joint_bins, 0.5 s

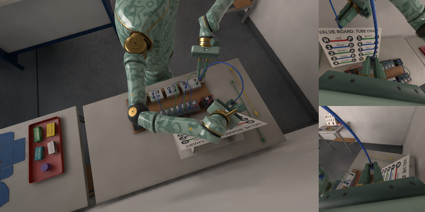R joints 88 67 -62 80 -75 89 -81, 547 -333 1196, 32 79 -52, 93 -38 -1, 12. L joints 110 -2 -85 97 -117 54 21, 387 -245 1194, 20 -77 -61, -96 -26 1, 12. Torso joints 344. Base. Camera 389 -630 1801, -19 28 -94, 92 38 -7

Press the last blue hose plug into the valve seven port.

128 128 128 127 128 128 128 1 128 128 128 128 128 128 128 0 128 40 94 136
